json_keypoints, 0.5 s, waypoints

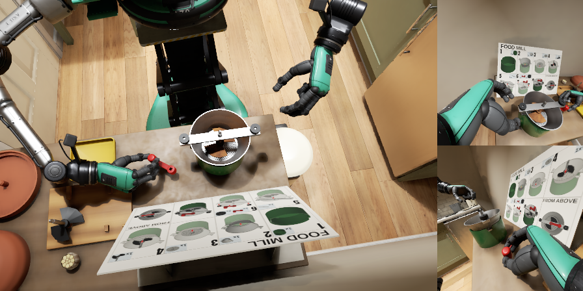R 455 -169 50, -42 73 -54, 79 59 18, 16, tips 15 32 124, 24 63 125, 6 62 125, -10 43 56, -22 41 51. L 435 176 205, 2 -72 -70, -100 -3 0, 44, tips 15 -17 124, 23 -76 125, 6 -76 125, -10 -40 67, -22 -39 59. Base. Camera 736 -51 800, -35 9 -93, 24 97 0
{"right": {"points": [505.9, -257.0, 114.7, 441.0, -179.8, 47.3, 469.3, -158.8, 53.6], "thumb": [15.0, 31.7, 124.0], "index": [23.8, 62.9, 125.5], "middle": [6.1, 62.1, 125.0], "ring": [-10.3, 43.0, 55.6], "little": [-21.8, 41.4, 50.6]}, "left": {"points": [433.0, 262.4, 288.3, 403.2, 175.4, 204.8, 467.0, 177.2, 204.6], "thumb": [14.8, -17.1, 124.5], "index": [23.3, -75.9, 125.1], "middle": [6.0, -76.1, 125.3], "ring": [-9.7, -40.3, 66.5], "little": [-21.7, -39.0, 59.3]}, "base": [0.0, 0.0, 0.000]}

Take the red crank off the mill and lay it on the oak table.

{"right": {"points": [503.9, -253.2, 113.5, 445.9, -174.3, 43.4, 461.6, -161.9, 47.2], "thumb": [16.0, 43.8, 119.9], "index": [23.2, 56.6, 123.9], "middle": [6.3, 56.9, 122.9], "ring": [-10.4, 43.2, 55.2], "little": [-21.4, 41.4, 50.7]}, "left": {"points": [433.1, 262.4, 288.1, 403.2, 175.4, 204.7, 467.1, 177.1, 204.5], "thumb": [14.8, -16.8, 124.8], "index": [23.3, -76.0, 125.2], "middle": [6.0, -76.3, 125.3], "ring": [-9.7, -40.4, 66.6], "little": [-21.6, -39.0, 59.1]}, "base": [-0.1, 0.0, 0.000]}
